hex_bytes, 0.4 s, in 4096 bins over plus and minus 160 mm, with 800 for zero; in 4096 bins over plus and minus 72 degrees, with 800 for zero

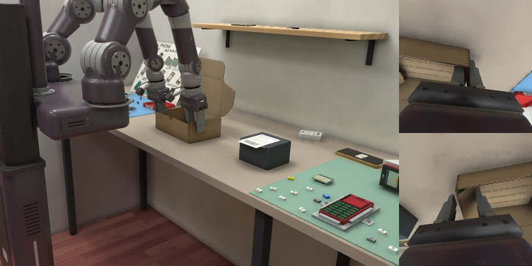R -3 399 1336, 11 99 10, -63 -1 78, 47. L -143 412 1497, 11 99 8, -61 0 79, 13. Base. Camera 1306, 1 30 95, 100 -2 0

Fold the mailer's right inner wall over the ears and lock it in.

80E7D984B802805800BFA7FF7FB800800800800E6B800800800
